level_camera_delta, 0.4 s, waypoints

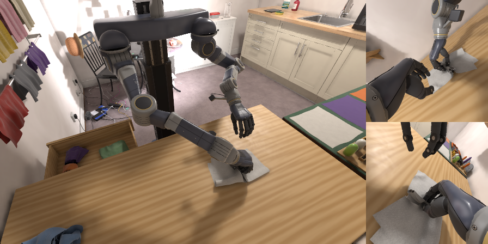R 218 655 423, 4 100 2, 92 -4 39, 5, tips 16 39 122, 21 58 124, 4 60 124, -13 57 122, -28 58 109. L 244 577 549, 10 90 -41, -23 43 87, 29, tips 15 -25 124, 21 -69 125, 4 -69 125, -13 -69 122, -28 -71 110. Base. Camera 1449, -2 67 74, 100 3 0

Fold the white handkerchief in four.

R497483498500500500495t500505499i500497499m500499500r500498499l500499500 L500500500500500500499t500500500i500500500m500500500r500501500l500501500 B500500500
